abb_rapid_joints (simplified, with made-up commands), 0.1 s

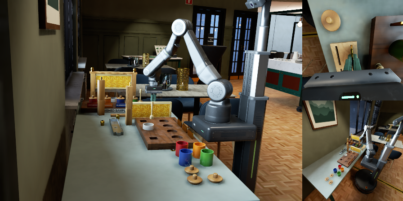R joints 46 45 89 0 47 -136, 355 -400 39, -1 0 -100, 100 -1 -1, 4. Torso joints 448. Base. Camera 820 1559 503, -22 -95 -22, -98 21 4
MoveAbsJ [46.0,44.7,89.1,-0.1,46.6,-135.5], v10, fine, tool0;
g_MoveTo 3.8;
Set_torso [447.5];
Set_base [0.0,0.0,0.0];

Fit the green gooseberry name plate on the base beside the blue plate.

MoveAbsJ [46.0,43.2,88.9,-0.1,48.2,-135.5], v60, fine, tool0;
g_MoveTo 0.0;
Set_base [-0.2,-0.2,0.0];
